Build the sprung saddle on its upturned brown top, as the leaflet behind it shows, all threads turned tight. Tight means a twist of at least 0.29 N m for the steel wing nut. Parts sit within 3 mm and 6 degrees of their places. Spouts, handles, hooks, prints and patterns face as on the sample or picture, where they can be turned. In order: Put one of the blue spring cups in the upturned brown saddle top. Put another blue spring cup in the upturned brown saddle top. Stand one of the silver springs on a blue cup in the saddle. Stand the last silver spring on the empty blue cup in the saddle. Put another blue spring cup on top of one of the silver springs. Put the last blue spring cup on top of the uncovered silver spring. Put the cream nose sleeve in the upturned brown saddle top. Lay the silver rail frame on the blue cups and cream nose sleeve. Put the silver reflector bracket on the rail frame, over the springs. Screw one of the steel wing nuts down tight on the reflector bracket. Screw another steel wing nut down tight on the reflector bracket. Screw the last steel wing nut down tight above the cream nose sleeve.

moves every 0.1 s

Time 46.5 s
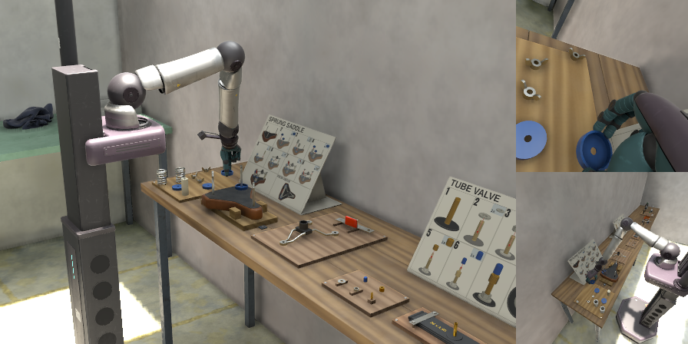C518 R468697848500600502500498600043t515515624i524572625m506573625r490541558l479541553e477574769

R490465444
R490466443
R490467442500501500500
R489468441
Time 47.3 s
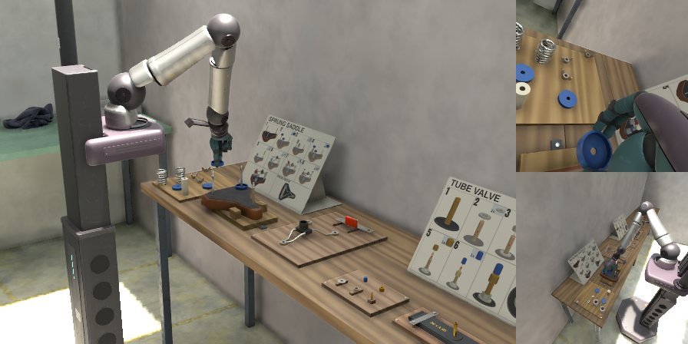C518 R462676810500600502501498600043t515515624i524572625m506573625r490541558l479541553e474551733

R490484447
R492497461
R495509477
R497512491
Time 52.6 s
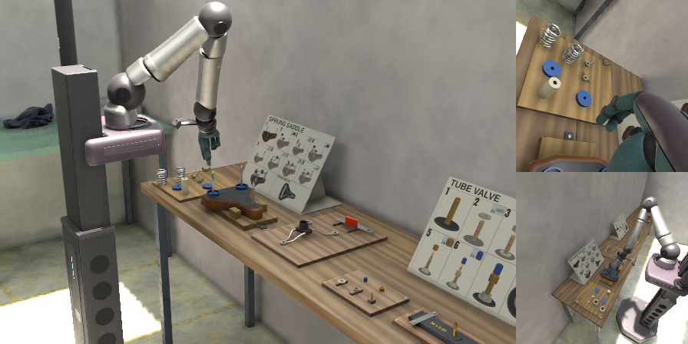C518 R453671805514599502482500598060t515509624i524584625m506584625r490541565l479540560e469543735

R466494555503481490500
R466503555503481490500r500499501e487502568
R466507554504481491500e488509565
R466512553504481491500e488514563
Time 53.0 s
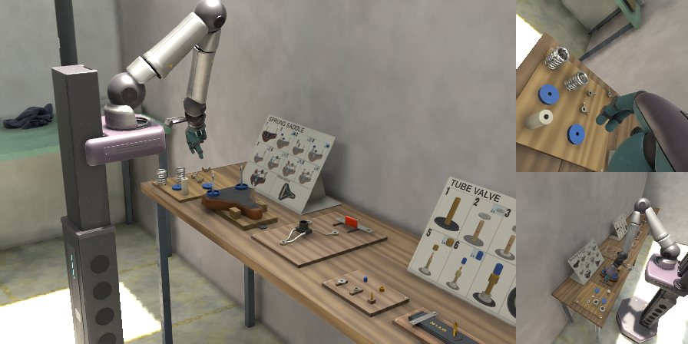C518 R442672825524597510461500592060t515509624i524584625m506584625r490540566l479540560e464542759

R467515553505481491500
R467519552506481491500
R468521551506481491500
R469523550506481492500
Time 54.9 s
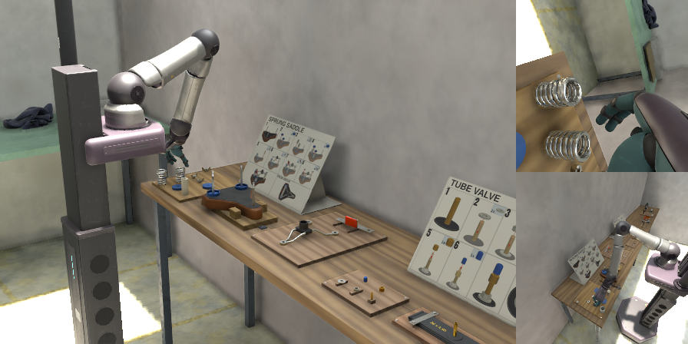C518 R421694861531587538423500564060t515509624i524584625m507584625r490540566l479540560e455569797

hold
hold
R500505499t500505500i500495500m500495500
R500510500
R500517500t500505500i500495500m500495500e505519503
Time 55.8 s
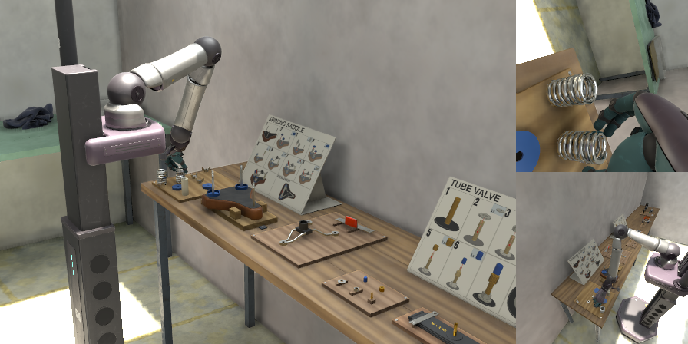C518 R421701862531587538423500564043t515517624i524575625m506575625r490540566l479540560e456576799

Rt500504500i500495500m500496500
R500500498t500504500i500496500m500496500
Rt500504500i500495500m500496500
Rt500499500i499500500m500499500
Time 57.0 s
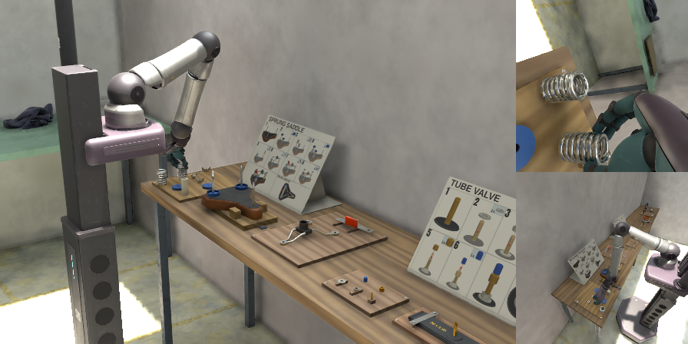C518 R424695859533587535427500568033t515522624i523570625m507570625r490540560l479540555e456569796

R536457470497517501500
R539457468497518501500r500501498l500501498
R541458466497518501500
R542460466498518501500
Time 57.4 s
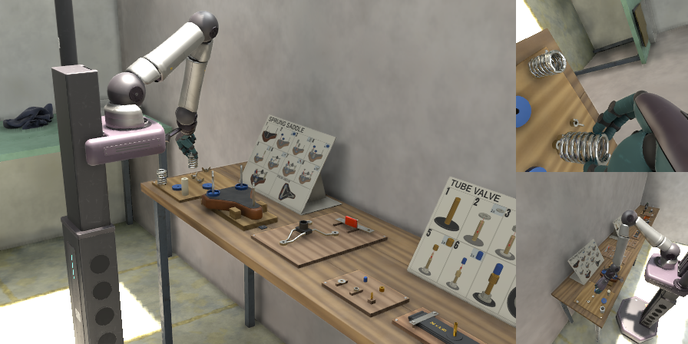C518 R437681849538589525442502581033t515522624i523570625m506570625r490541558l479541553e455552786

R543461465497518501500t500514497r499501498l500501498
R543463465497518502500
R544464464497518502500
R545466464498518502500r500502499
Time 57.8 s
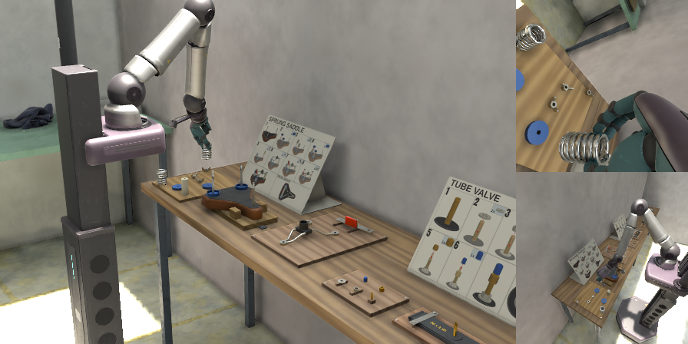C518 R452668837540590514460503592033t515522624i523570625m506570625r490541556l478542551e453538772

R546468463498518502500
R547471462498518502500
R549474461498518502500
R550483460498519502500
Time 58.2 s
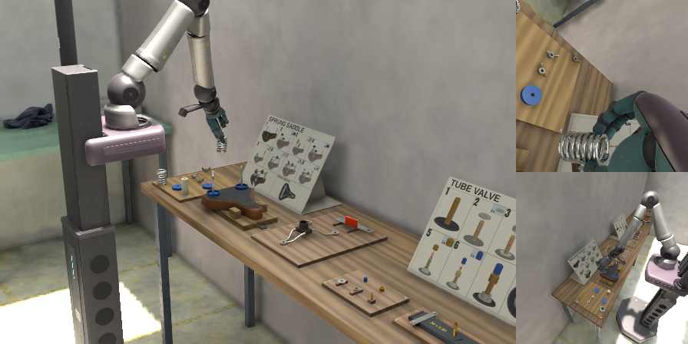C518 R468658824540592504480505598033t515522624i523570625m506570625r490543556l478542551e451529757

R550494460498519502500
R542511466498517502500e514508487
R530528476499514502500e522518504
R515540487499510501500e526527518
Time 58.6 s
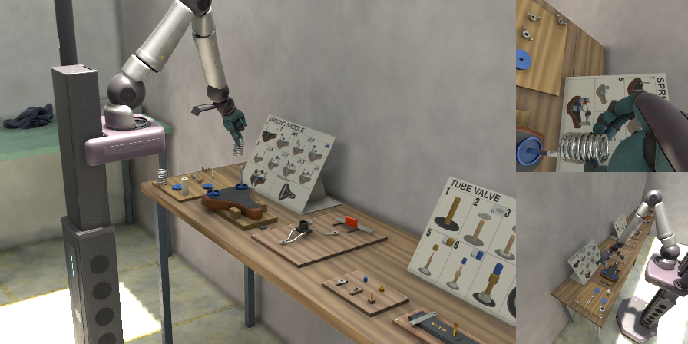C518 R483660813537593494501506600033t515522624i523570625m506570625r490543556l478542551e454530751

R506544495e526531524
R500544498
R499543499
R499539498500500500500
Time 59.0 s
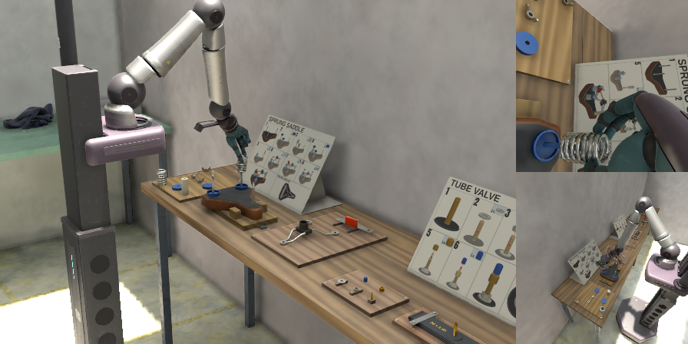C518 R484675811536593491505507600033t515522624i523570625m506570625r490543556l478542551e463541758

R499533499
R499523499
hold
hold
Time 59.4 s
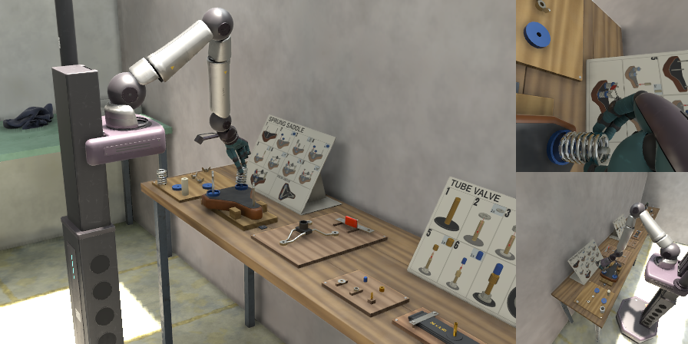C518 R484685811536593491505507600033t515522624i523570625m506570625r490543556l478542551e468550762

hold
R500499499t499514497i500493498
hold
hold
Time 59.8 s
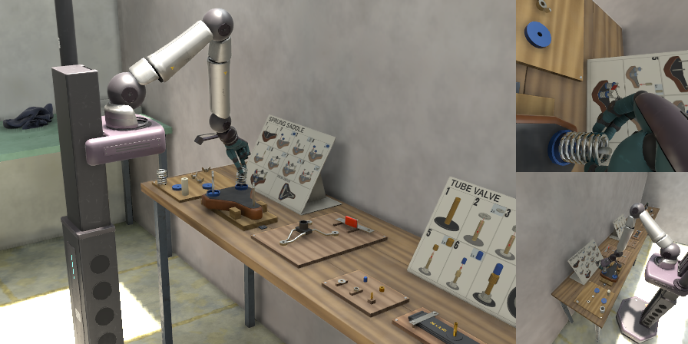C518 R484685811536593491505507600033t514522624i524569625m506570625r490543556l478542551e469550762

hold
R499500498501500499500
R498502497502500497500
R498503497
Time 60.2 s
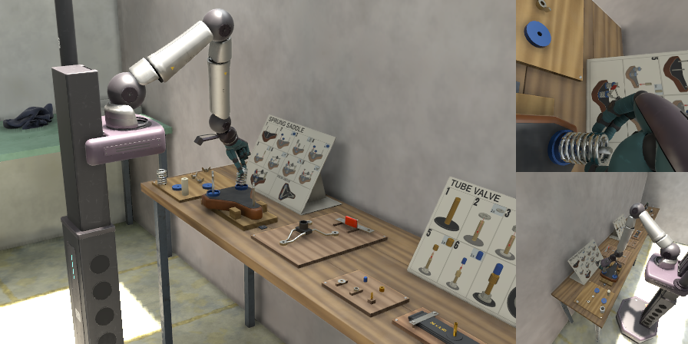C518 R484685811537592492505506600033t514522624i524569625m506570625r490543556l478542551e469550762

R499504498
R501503500
R503502500
R502500500501500498500t502514497i499493499m500492497
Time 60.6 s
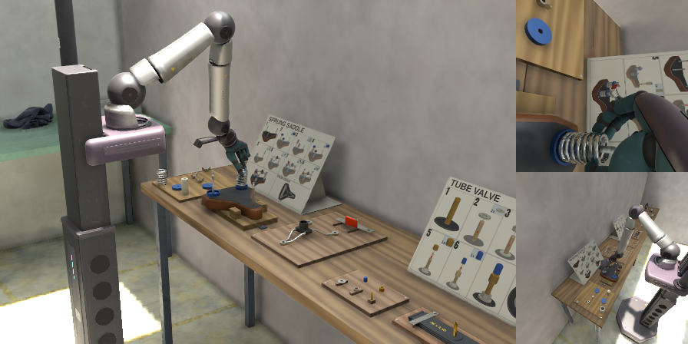C518 R484687811539592493505505600033t514522624i524569625m506570625r490543556l478542551e470552762

R500500499502500496500
R497502498503500494500
R495504497504500492500
R494505497504500492500
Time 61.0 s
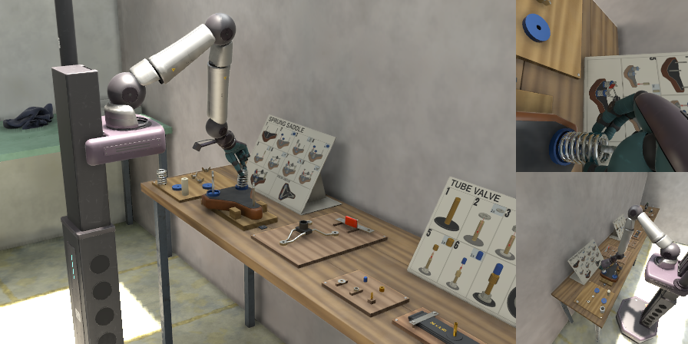C518 R484687811544590496505502600033t515522624i524569625m506570625r490543556l478542551e470554764

R494505497503500493500
R496503497
hold
hold
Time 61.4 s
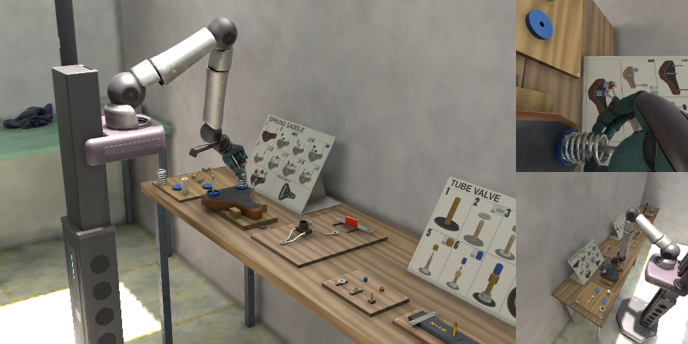C518 R483689811549587498506499600033t515522624i524569625m506570625r490543556l478542551e471557766

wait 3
R499500500
hold
R499501500
hold
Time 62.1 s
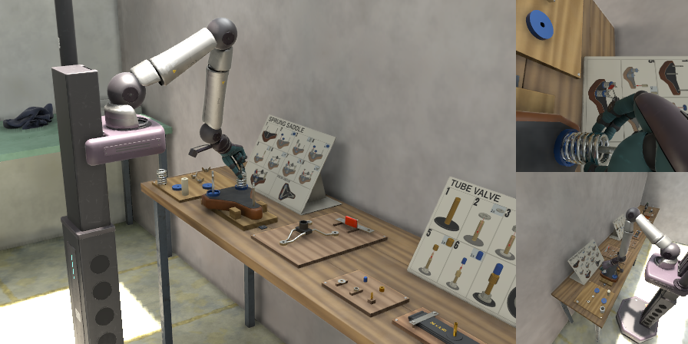C518 R483689811549587498506499600033t515522624i524569625m506570625r490543556l478542551e471557766

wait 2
R500500499t500507499i500497499m500496499
Rt501500500i500500501m500499500
R500499499t500498500i500502500m500502500
R499497499t500496500i500504500m500504500
R498487500500498500500t500491500i500512499m500511500r500499502l500499501
R493476502500494500500t500489500i500514500m500513500r500496503l500500503
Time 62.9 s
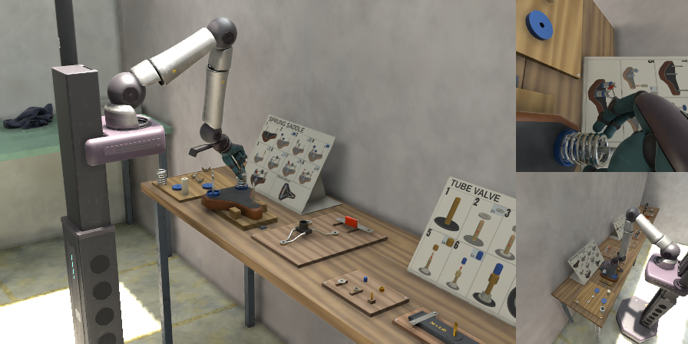C518 R483688811549587498505499600044t514516624i524575625m506575625r490543556l478542551e471556766

R478470510500486500500t501492500i500510500m500509500r500498506l500499503e488474488
R461472519500478500500t501497500r500499504l501498506
R445480528500471500500r500500503
R436488534500468500500r500500502l500500503
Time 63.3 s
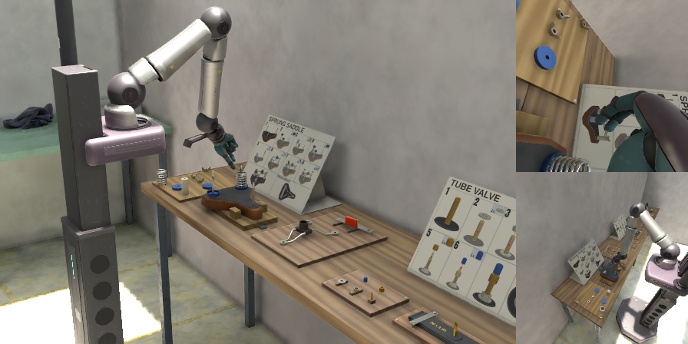C518 R472679817549587508484500599060t515509624i524584625m506584625r490540562l479539557e466548764

R431495537500466500500r500500502l500500502
R430500537500466500500r500500502
R430504536500465501500r500500502
R431507537500466501500r500500502e501519523
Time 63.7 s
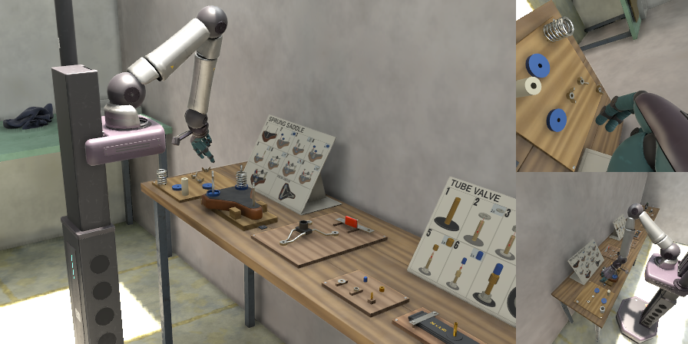C518 R449678830542587526447500585060t515509624i524584625m506584625r490540564l478539559e463549771

R431510536500466501500r500500502e502524524
R432512537500466500500
R432514537500465500500
R434516536500466500500
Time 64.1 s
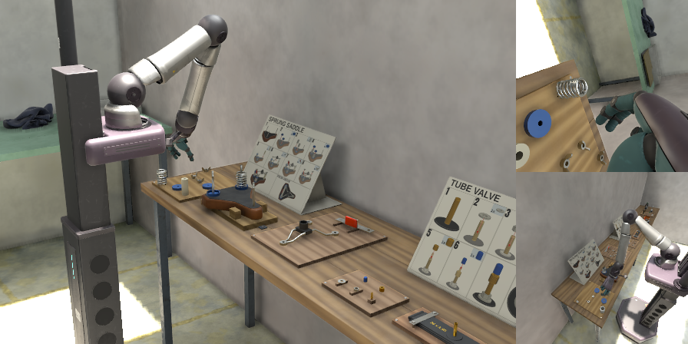C518 R425682844528587540418500557060t515509624i524584625m506584625r490540566l478539559e463557781

R438519533500468501500
R447521529500472501500
R463523520501479501500
R480523512501487500500
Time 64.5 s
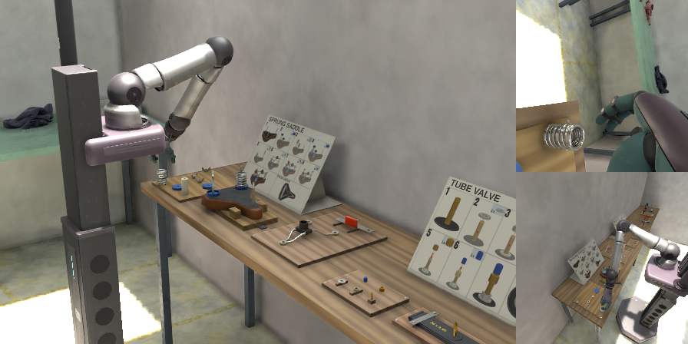C518 R405690855513587547403500525060t515509624i524584625m506584625r490540566l478539559e468576786

R492517504
hold
hold
hold
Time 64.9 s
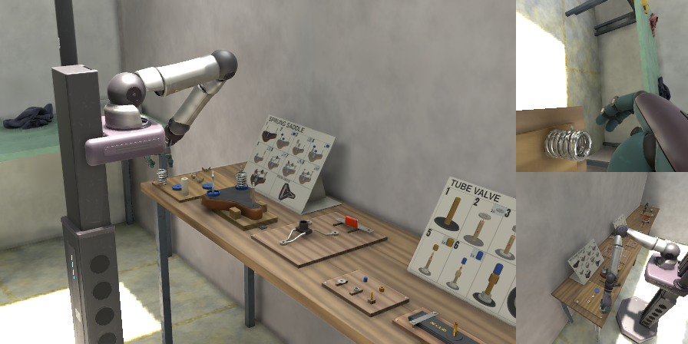C518 R403694856510587548402500520060t515509624i524584625m506584625r490540566l478539559e471585785

hold
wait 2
R499499498
R499498497
hold
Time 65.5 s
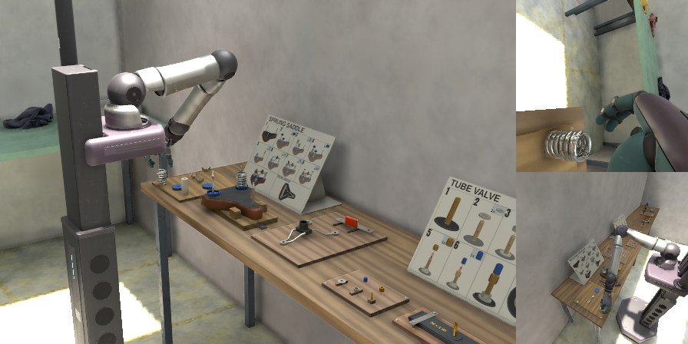C518 R403694856510587548402500521060t515509624i524584625m506584625r490540566l478539559e471585785

hold
hold
R500505500t500505500i499495500m500495500
R500511500
R500517500t500505500i500495500m500495500
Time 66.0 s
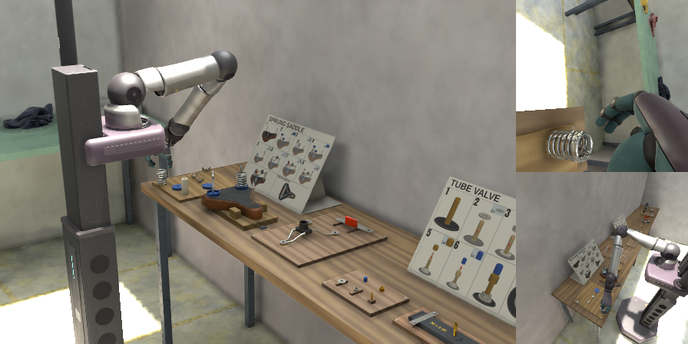C518 R403695856510587548402500521053t515513625i523581625m506580625r490540566l478539559e471586785

R500519499t500504500i500495500m500495500
R500516499t500504500i500495500m500495500
R500512498t500504500i500495500m500495500
R499506498t500504500i500495500m500495500
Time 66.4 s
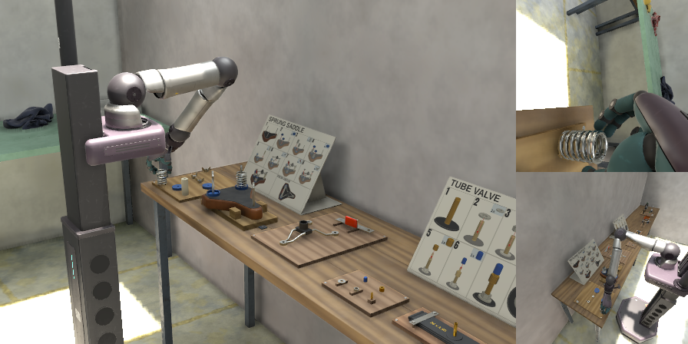C518 R403701856510587548402500521043t516517625i524575625m506575625r490540566l478539559e471591786

Rt499504500i500495500m500495500
Rt499504500i500495500m500495500
Rt500504500i500495500m500495500
Rt500501500i500499500m500499500
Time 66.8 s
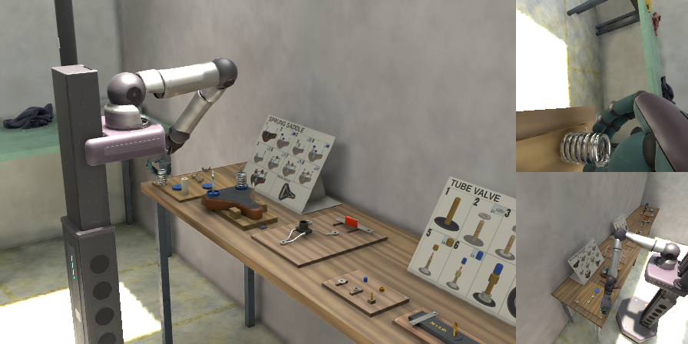C518 R403702856510587548402500521035t515519625i524570626m506570626r490540566l478539559e470592787

Rt501507499i500498499m500498499r500500499
Rt501513497i499496498m500496498r500500497l501500497
Rt501516496i499493498m500494497
R501494498m500493498r500500497
R503484496500502500500t501514497i499492499m500492498r500500497l501501498
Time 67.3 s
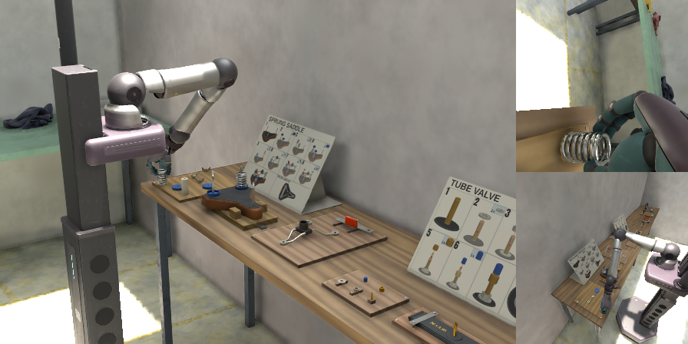C518 R403702856510587548402500521033t515522624i524570625m506570625r490540563l479539556e470591786

R509472489499505500500l501501498
R516463479499510500500r500500497l500500498
R524458469498513500500t500514497r500500497l500500498
R530456463498515500500
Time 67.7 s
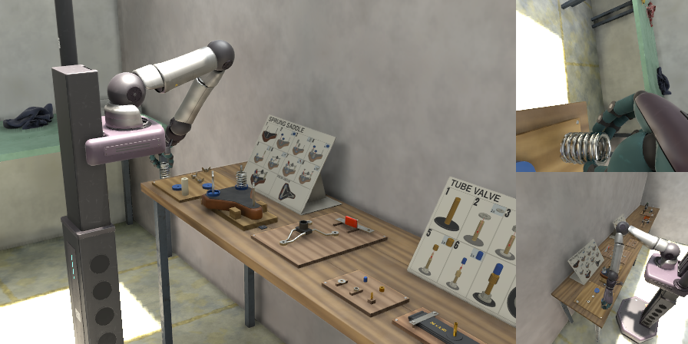C518 R408691851514588546404500529033t516522624i524570626m506570625r490540559l479540554e467574786

R534457460497516500500r500501498l500501498
R535459458497517499500
R536461458497517500500
R536462458497517500500r499501499l500501499e497455448
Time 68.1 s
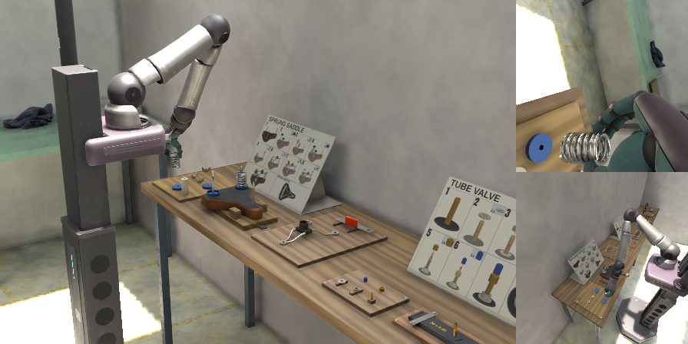C518 R420677837523589539412502547033t515522624i524570626m506570625r490541558l479541552e465553774

R537464457497516500500
R538465456497516500500
R538467455497516500500r500501499
R539468455498516500500
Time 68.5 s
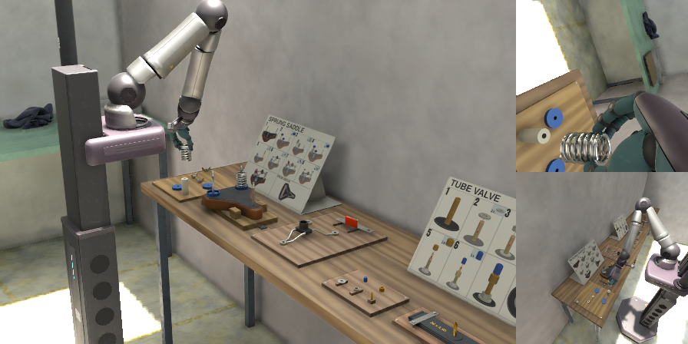C518 R434665822529590531422503563033t515522624i524570626m506570625r490542557l478542551e464541752

R540471454498516500500
R541475453498517501500
R542483452497517501500
R542494452497517501500
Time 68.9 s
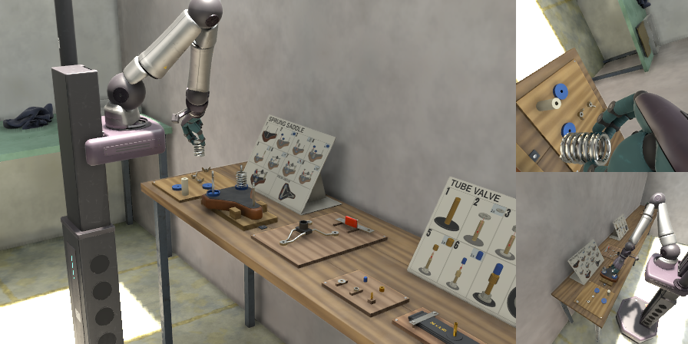C518 R447657807534591523436504577033t515522624i524570626m506570625r490542556l478542551e462537724

R536510459498515501500
R525528471498513501500
R514540484499510501500
R506545494
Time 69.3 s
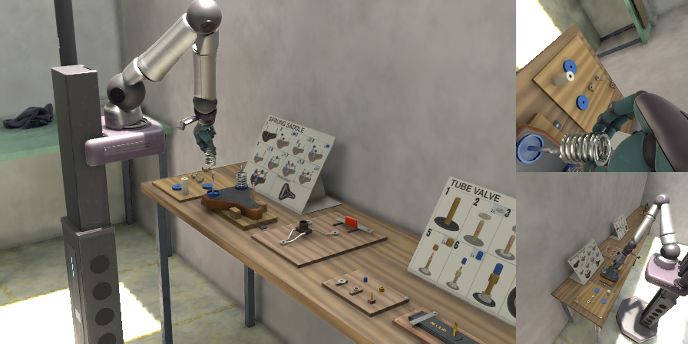C518 R458664795535592516449505586033t515522624i524570626m506570625r490542556l478542551e463539718

R502544498
R500543498e527529539
R500539498499500499500e524531531
R499534498
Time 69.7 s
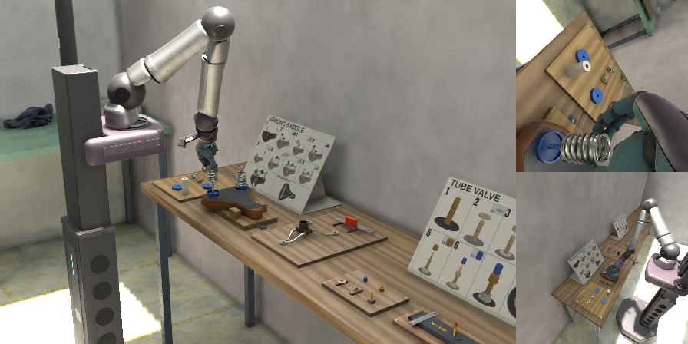C518 R458679795535592514451505587033t515522624i524570626m506570625r490542556l478542551e472548733

R499524499
hold
hold
hold
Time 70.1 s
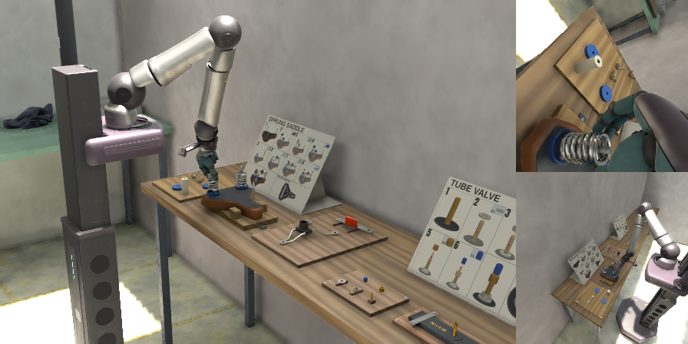C518 R459685795536592514451506587033t515522624i524570626m506570625r490542556l478542551e475553737

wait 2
R499500500
R499500501
hold
R499499500
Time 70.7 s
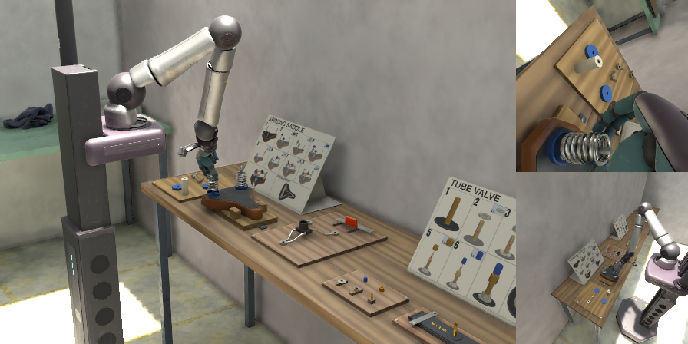C518 R458685795536592514451506587033t515522624i524570626m506570625r490542556l478542551e475553737

hold
hold
R499500498500500502500
R500502497501500503500
R501503497
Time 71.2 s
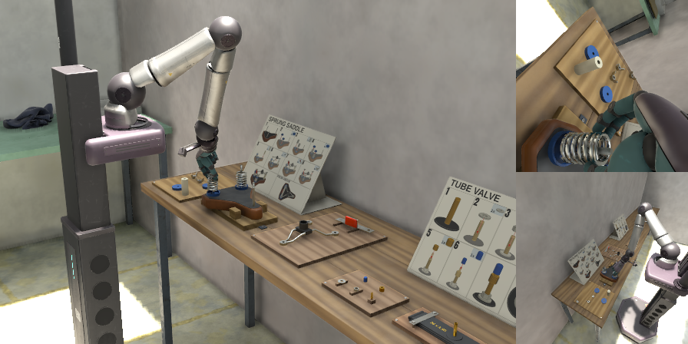C518 R458685795534593514450505587033t515522624i524570626m506570625r490542556l478542551e476554735

R501503498
R501502501
R501502503
R501501502501500499500
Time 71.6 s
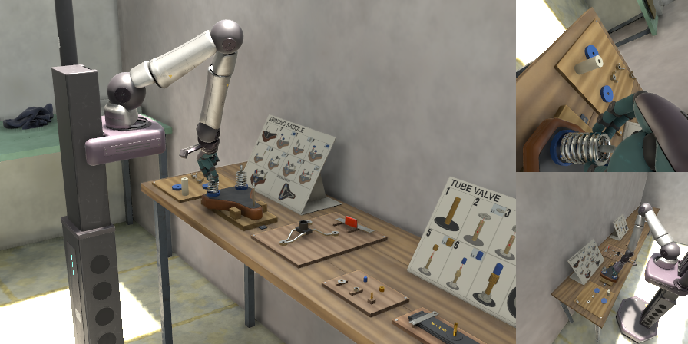C518 R459686795533593515450504587033t515522624i524570626m506570625r490542556l478542551e477556734

R500501500503500498500
R498502497506500496500
R496503495507500495500
R496505494507500495500
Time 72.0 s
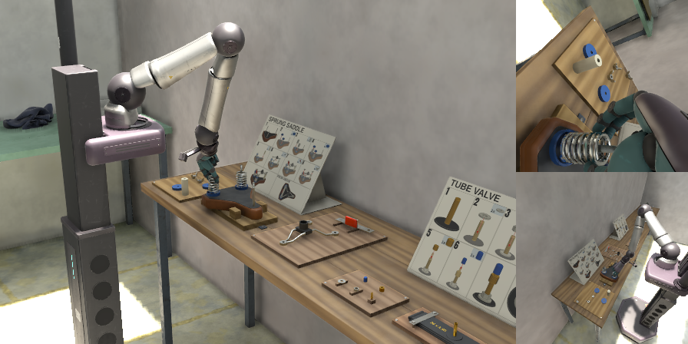C518 R459687795536591519451501587033t515522624i524570626m506570625r490542556l478542551e478558733

R496505494506500496500
R497504496
hold
hold
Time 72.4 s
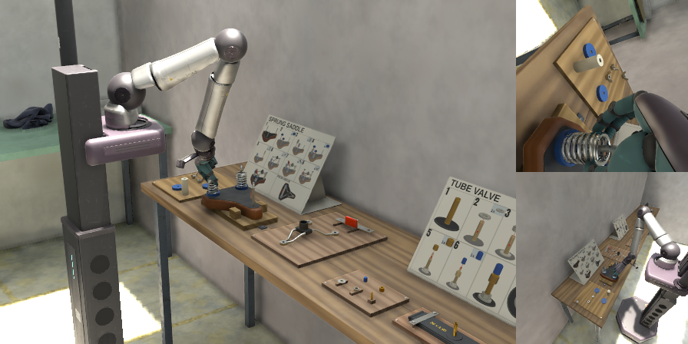C518 R458689794540589524451498587033t515522624i524570626m506570625r490542556l478542551e480562732

hold
R499499499
Rt500507499i500496499m500496499
Rt501500500i500499500m500499500
Rt500498500i500502500m500502500
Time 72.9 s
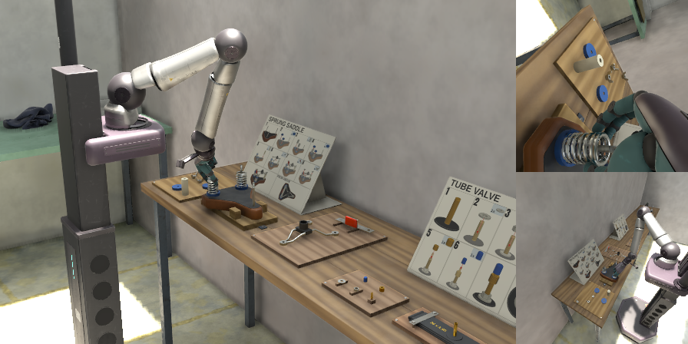C518 R458689794540589524451499587034t515521624i524570626m506570626r490542556l478542551e480562732

R499498499t500496500i500505500m500504500
R499492499t500491500i500513500m500512500r500499502l500499501
R499483499t500486500i500515500m500515500r500497503l500500503
R498470502500501501500t500491500r500499506l501498505
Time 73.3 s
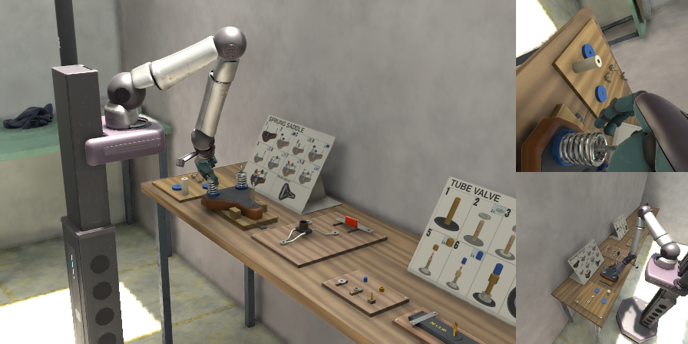C518 R458687793539589524451499587055t515512624i524582626m506581626r490541558l478541552e479560731

R495458507499503502500m500505500r500500504l500499503
R488457517498506505500r500499503l501498504
R478464531497509507500r500500502
R469478543496511509500r500500502l501499503
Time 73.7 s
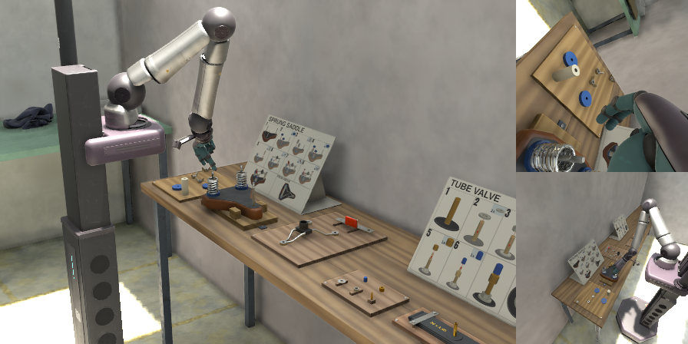C518 R455674798537591520456498590064t515507624i524587626m507586626r490539563l479539557e470545734

R464490551496512510500r500500502
R463500553496512510500r500500502
R463507553497512510500
R463513551497512510500r500501501
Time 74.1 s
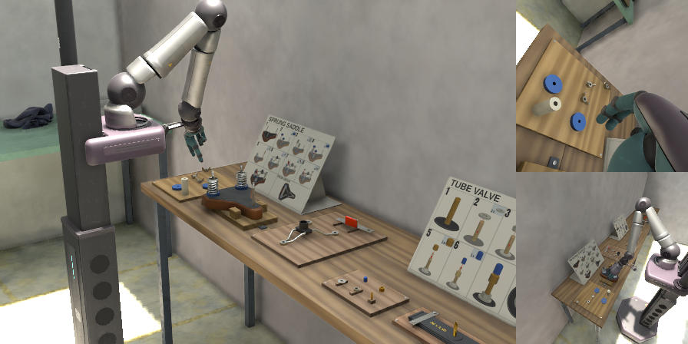C518 R444672813529595512467498594064t515507624i524587626m507586626r490540565l479539559e463542759

R464518549497512510500e487519560
R466523547498512511500e489527555
R467528545498512511500e492533551
R470535542499512511500
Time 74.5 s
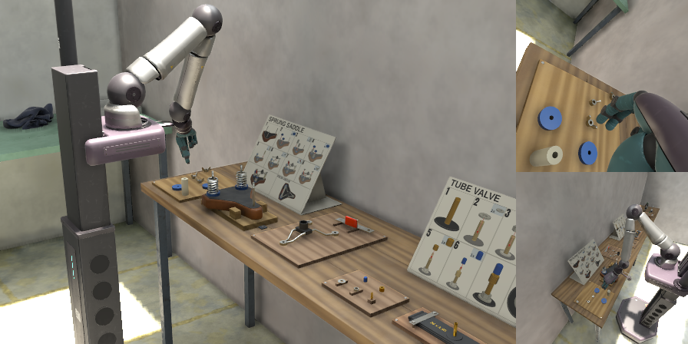C518 R430680832516599505483498598064t515507624i524587626m507586626r490540566l479539559e459549779

R473541538499511510500
R478546531500511510500
R484549522500511510500
R490545513500509508500
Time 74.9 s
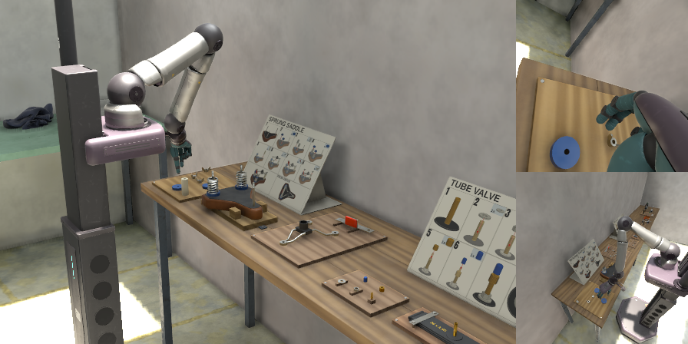C518 R422695844505600502496498600064t515507624i524587626m507586626r490540566l479539559e459566792

R496538505500506505500
R499526501501503503500
hold
hold
